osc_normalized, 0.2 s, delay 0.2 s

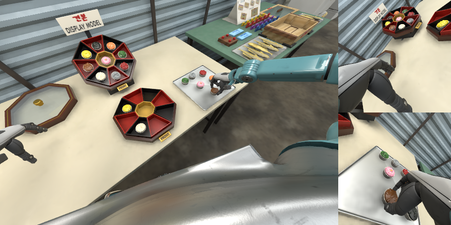R 489 -424 31, 0 0 -100, 100 8 0, 25, tips 15 19 124, 15 74 125, 6 44 68. L 407 391 102, 0 0 -100, -100 5 0, 96, tips 15 12 123, 21 -105 124, 4 -105 125. Base. Head -19 57. Camera 124 -22 528, 51 -17 -84, -32 -95 0

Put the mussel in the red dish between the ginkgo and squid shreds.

[-0.004, 0.038, 0.189, 0.001, -0.001, 0.027, 0.79, 0.000, 0.000, 0.000, 0.000, 0.000, 0.000, 0.000, 0.000, -0.009, 0.000, 0.000, 0.000, 0.000, 0.000, 0.000, -1.00, 0.000, 0.000, 0.000, 0.000, 0.000, 0.000, 0.000, 0.000, 0.000, 0.000, 0.000, 0.000, 0.000, 0.000]
